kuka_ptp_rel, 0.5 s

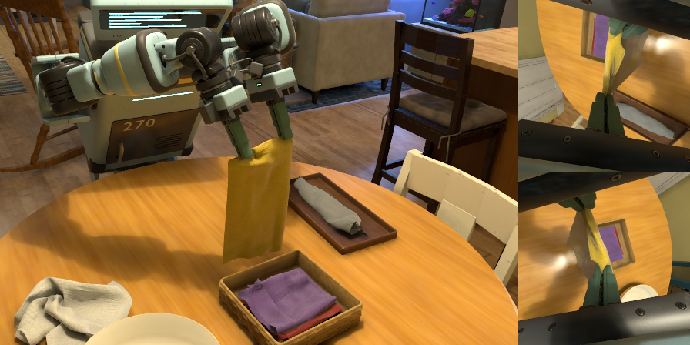R joints 142 10 -79 55 90 -84 -46, 692 -31 299, 40 26 -88, 91 0 41, 2. L joints 155 1 -103 46 97 -92 -45, 682 65 317, 40 15 -90, -91 0 -41, 3. Torso joints 293. Base. Camera 1450 -469 717, -75 47 -47, 51 86 5

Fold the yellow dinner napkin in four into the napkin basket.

R: PTP_REL {A1 -0.66, A2 0.10, A3 0.00, A4 0.31, A5 -0.11, A6 0.21, A7 0.08}
R: GRIP(3.0)
L: PTP_REL {A1 -0.55, A2 0.36, A3 -0.05, A4 0.97, A5 -0.28, A6 0.20, A7 0.34}
L: GRIP(0.0)
